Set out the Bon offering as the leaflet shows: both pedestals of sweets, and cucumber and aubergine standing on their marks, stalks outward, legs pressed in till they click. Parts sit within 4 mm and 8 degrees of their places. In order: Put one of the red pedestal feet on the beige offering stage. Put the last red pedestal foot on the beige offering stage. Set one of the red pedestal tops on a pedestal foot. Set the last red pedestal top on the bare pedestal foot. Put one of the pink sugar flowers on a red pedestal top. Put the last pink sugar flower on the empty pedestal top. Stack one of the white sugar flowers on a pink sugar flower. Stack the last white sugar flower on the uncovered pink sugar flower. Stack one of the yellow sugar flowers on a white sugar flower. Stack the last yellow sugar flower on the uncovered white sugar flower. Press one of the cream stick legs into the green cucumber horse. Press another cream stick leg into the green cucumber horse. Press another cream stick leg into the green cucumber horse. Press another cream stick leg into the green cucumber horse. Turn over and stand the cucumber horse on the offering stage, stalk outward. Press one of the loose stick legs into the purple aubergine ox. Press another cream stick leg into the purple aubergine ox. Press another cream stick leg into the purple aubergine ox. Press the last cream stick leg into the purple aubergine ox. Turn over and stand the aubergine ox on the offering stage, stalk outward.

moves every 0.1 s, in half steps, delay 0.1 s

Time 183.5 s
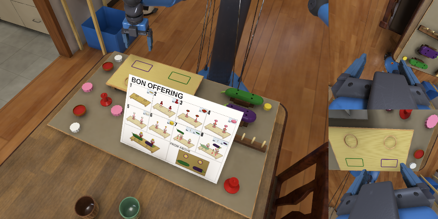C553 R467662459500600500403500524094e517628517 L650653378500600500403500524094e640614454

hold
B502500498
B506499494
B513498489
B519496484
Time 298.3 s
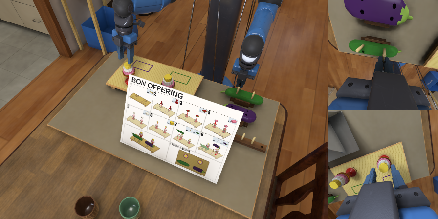C553 R452671449490598486419500558044e501634521 L578694429504600508410500544007e610633496

L501504502497500502500
L501502502497500502500
L501504502497500502500
L501504502497500502500
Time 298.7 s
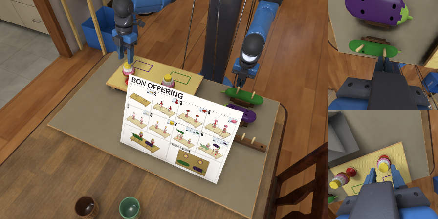C553 R452671449490598486419500558044e501634521 L578694429502600506410500544007e611633498

L501504502497500502500
L501502502497500502500
L501502502497500502500
L501502502
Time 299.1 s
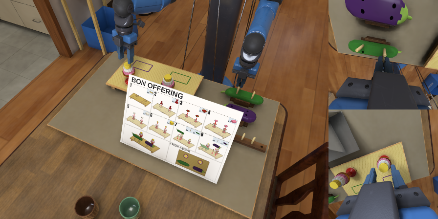C553 R452671449490598486419500558044e501634521 L578695430501600503410500544007e612632501

L501504502497500502500
L500506500
L500514500
L500520500
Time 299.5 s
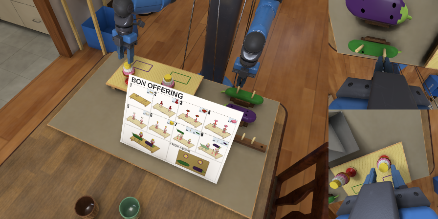C553 R452671449490598486419500558044e501634521 L578695430500600501410500544007e613632502

L500518500
hold
hold
L500504500
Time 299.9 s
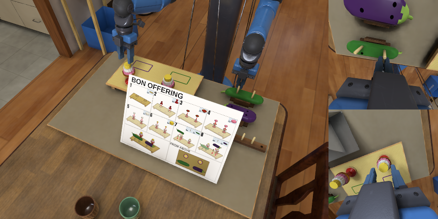C553 R452671449490598486419500558044e501634521 L578697430500600501410500544007e613632502

L500502500500500500513
hold
hold
L500500500
hold
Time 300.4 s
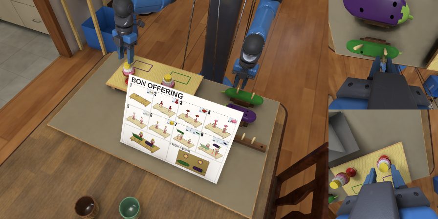C553 R452671449490598486419500558044e501634521 L578697430500600501410500544020e613632502

hold
hold
L500474500
L500450496
L502444471
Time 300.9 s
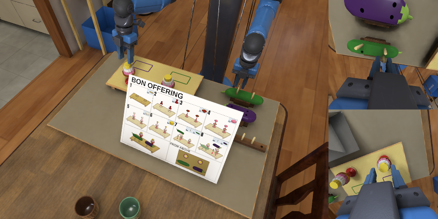C553 R452671449490598486419500558044e501634521 L578695430500600501410500544020e613632502

L504452445
L504480422
L504508406
L506516400
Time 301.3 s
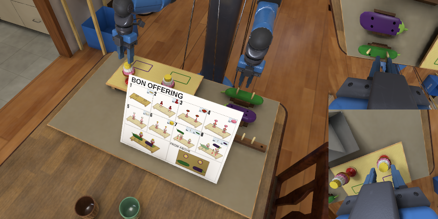C553 R452671449490598486419500558044e501634521 L579686419500600501410499544020e608634493

L505516403
L505518403
L505518403497500499500
L505516403
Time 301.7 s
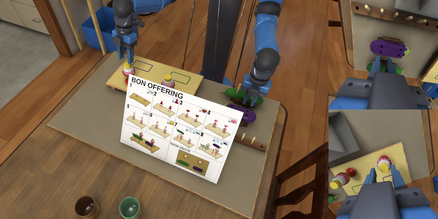C553 R452671449490598486419500558044e501634521 L580690397500600501410499544020e601634474

L504516401
L505516403
L506518409
L505522435
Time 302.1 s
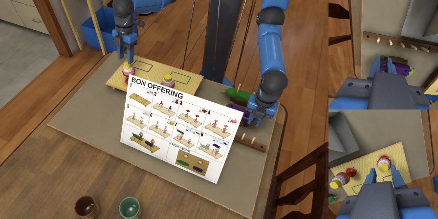C553 R452671449490598486419500558044e501634521 L581694376500600501410500544020e598629453

L501524465
L499516487
hold
L500500500
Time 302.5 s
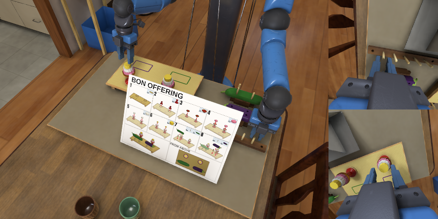C553 R452671448490598486419500558044e501634521 L582699366500600501410500544020e596624443

hold
L500500500
hold
hold
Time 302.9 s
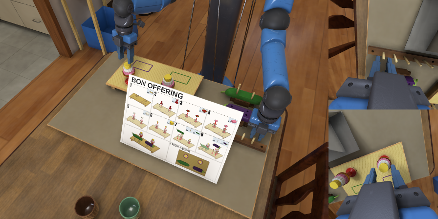C553 R452671449490598486419500558044e501634521 L582699366500600500410500544020e596625443

L498514501
L498530501
L500532500
L500526500
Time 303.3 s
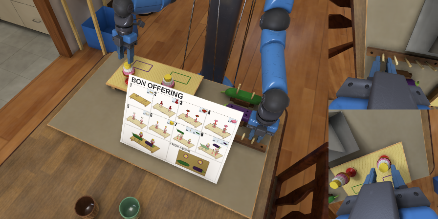C553 R452671449490598486419500558044e501634521 L581703366500600500410500544020e596624442

L501514502
hold
hold
L498500501500500500480
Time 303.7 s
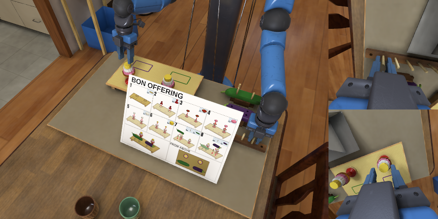C553 R452671449490598486419500558044e501634521 L582706366500600500410500544020e596624441

hold
L500500500
hold
hold
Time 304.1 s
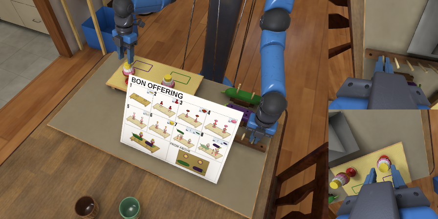C553 R452671449490598486419500558044e501634521 L581706366500600500410500544007e596624441

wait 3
L500472500
L503444505
L517438530
L532444558502500499500
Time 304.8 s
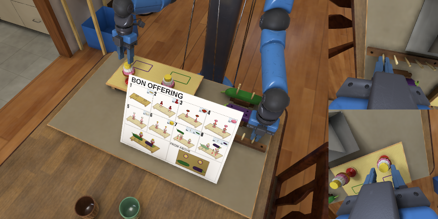C553 R452671448490598486419500558044e501634521 L582698367500600500410500544007e597626446

L544462578503500498500
L550478589
L553488594504500500500
L553490594506500499500
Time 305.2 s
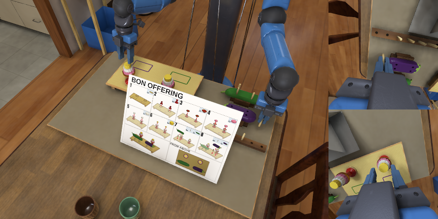C553 R452671449490598486419500558044e501634521 L590691382501600501410500544007e601631460

L553488594505500497500
L551488595
L545488596503500498500
L531488595505500497500
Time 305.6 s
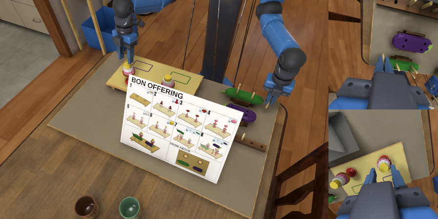C553 R452671449490598486419500558044e501634521 L602688402501600503410500544007e604634480

L484492578505500497500
L440498557505500497500
L436506534
L454512517503500501500
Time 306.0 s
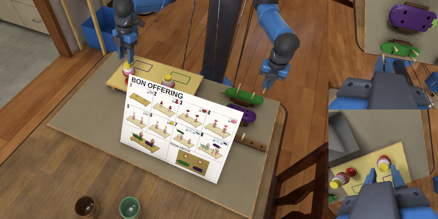C553 R452671449490598486419500558044e501634521 L599686419504600506410500544007e605633495

L476510507
hold
hold
hold
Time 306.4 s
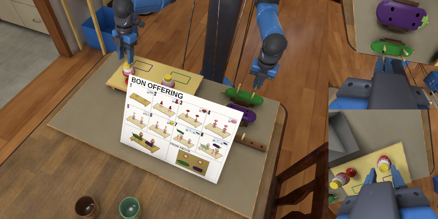C553 R452671449490598486419500558044e501634521 L593688422503600508410500544007e606633496

hold
hold
L498508497503500498500
L496516493507500496500
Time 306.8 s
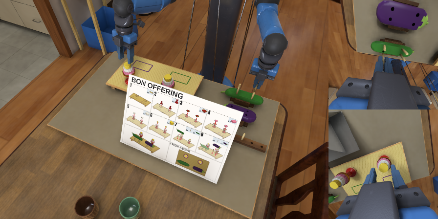C553 R452671449490598486419500558044e501634521 L593688422504600508410500544007e606633496

L497520495
L500520500502500499500
L502518503
L502514503
